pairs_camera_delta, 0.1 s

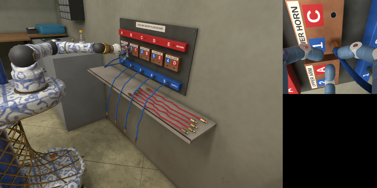R -106 -333 1298, 71 -11 70, -52 59 62, 25, tips 0 -19 130, 19 11 133, -18 10 132. Base. Camera 1314, 4 -89 -46

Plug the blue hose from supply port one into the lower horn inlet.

position x=-39 y=+5 z=-29 rotation rx=+3.1 ry=+3.6 rz=+5.4 grip=+12 thumb thumb_x=+0 thumb_y=-6 thumb_z=+2 index index_x=+6 index_y=+4 index_z=-1 middle middle_x=-4 middle_y=+2 middle_z=+1 | base forward=+0 left=+0 turn_left=+0.0
